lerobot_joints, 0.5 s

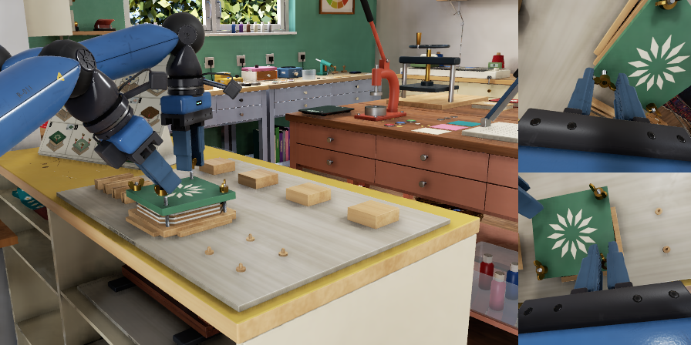R joints -34 -9 117 -21 -77 -146, 457 -52 945, 60 -1 -80, -1 -100 0, 13. L joints -19 26 79 0 -105 135, 563 51 940, 0 0 -100, -90 -44 0, 30. Torso joints 762. Base. Camera 78 -758 1163, 60 76 -25, 78 -63 -2
{"right_j1.pos": -34.2, "right_j2.pos": -9.1, "right_j3.pos": 116.8, "right_j4.pos": -20.7, "right_j5.pos": -76.8, "right_j6.pos": -145.9, "right_grip.pos": 14, "left_j1.pos": -18.7, "left_j2.pos": 26.2, "left_j3.pos": 78.8, "left_j4.pos": 0.2, "left_j5.pos": -104.9, "left_j6.pos": 134.7, "left_grip.pos": 32, "t1.pos": 762.4, "forward.pos": 0.0, "left.pos": 0.0, "turn_left.pos": 0.0}

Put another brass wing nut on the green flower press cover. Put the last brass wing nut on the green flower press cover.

{"right_j1.pos": -33.6, "right_j2.pos": -8.8, "right_j3.pos": 116.0, "right_j4.pos": -20.4, "right_j5.pos": -76.1, "right_j6.pos": -146.3, "right_grip.pos": 0, "left_j1.pos": -18.8, "left_j2.pos": 26.4, "left_j3.pos": 77.6, "left_j4.pos": -0.2, "left_j5.pos": -104.2, "left_j6.pos": 134.7, "left_grip.pos": 0, "t1.pos": 762.4, "forward.pos": 0.0, "left.pos": 0.1, "turn_left.pos": 0.0}
